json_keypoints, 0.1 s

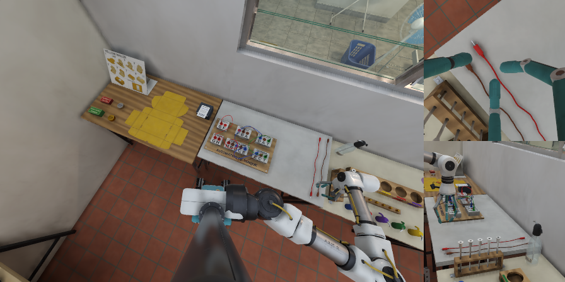R 141 -701 163, -3 0 -100, 99 12 -3, 34, tips 0 -40 200, 13 8 200, -13 8 199. Base. Camera 29 -8 1158, 36 3 -93, 8 -100 -1
{"arm": {"points": [144.5, -701.3, 282.7, 114.0, -703.9, 163.6, 167.6, -697.5, 161.9], "thumb": [0.0, -39.8, 199.7], "index": [13.1, 7.7, 199.6], "middle": [-12.9, 8.1, 199.1]}, "base": [0.0, 0.0, 0.000]}

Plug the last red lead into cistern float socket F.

{"arm": {"points": [129.9, -729.2, 223.8, 99.1, -722.6, 104.9, 151.7, -733.9, 102.9], "thumb": [0.0, -40.0, 199.7], "index": [12.4, 7.5, 199.7]}}
